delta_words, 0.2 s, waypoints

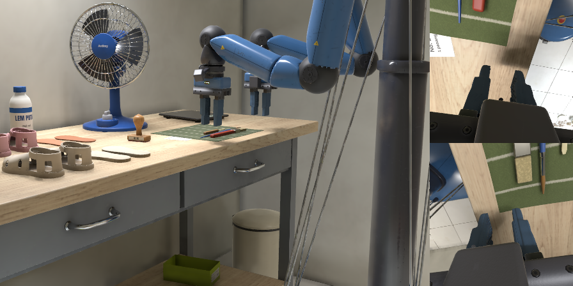R 146 210 1799, 0 100 0, -83 0 56, 30. L -8 210 1567, -1 100 1, 83 2 -56, 30. Base. Camera 1124, 0 17 99, 100 -1 0

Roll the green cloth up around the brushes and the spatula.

R left 7 down 21 near 4 L right 12 down 15 away 25 tipnear 1 tipright 1 B500500500
